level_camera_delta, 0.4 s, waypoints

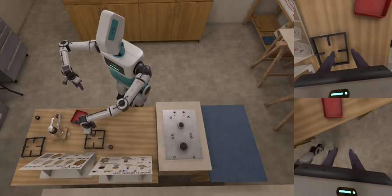R -631 1280 795, 0 100 1, -87 0 49, 50. L -472 1382 419, 0 100 0, 1 0 100, 69. Base. Camera 2258, -1 88 47, 100 2 0

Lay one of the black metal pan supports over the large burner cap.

R500500500 L499530500499500500500 B500500500
